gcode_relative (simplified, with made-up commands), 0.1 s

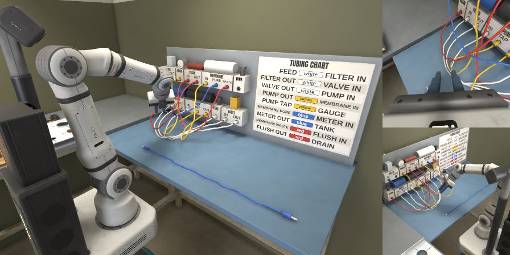R 418 134 175, 33 53 -78, 86 -52 1, 25. Camera -255 -664 531, 68 61 -40, 66 -75 -2

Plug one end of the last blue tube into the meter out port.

G91 G1 X-16.8 Y-2.8 Z-17.2 A-0.1 B0.1 C5.7 S25.2
